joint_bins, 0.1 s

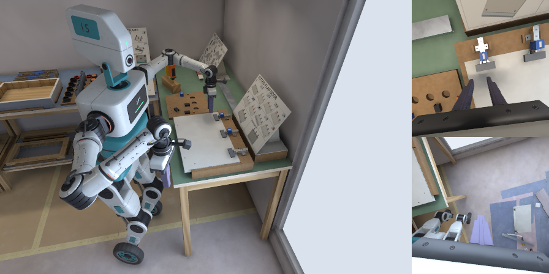R joints 97 68 -68 112 104 -115 47, 379 -340 279, 0 0 -100, 0 -100 0, 0. L joints 86 81 -89 104 -92 86 44, 404 443 100, 0 0 -100, 35 -94 0, 39. Torso joints 376. Base. Camera 636 -933 1028, -14 76 -64, 98 19 1

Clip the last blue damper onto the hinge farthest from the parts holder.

128 128 128 128 128 128 128 0 126 142 129 131 128 126 117 77 128 128 128 128
